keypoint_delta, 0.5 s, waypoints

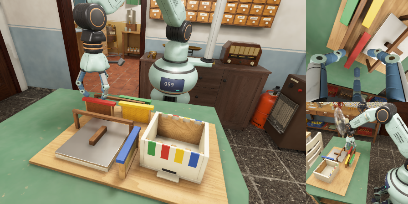R -189 265 544, 0 100 0, -24 0 -97, 61, tips 0 -40 146, 33 19 146, -33 19 146. Base. Camera 391, 3 47 88, 100 -7 0

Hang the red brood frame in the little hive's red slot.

R498532498494500476507500525t500515500i487493500m512493500 B500500500
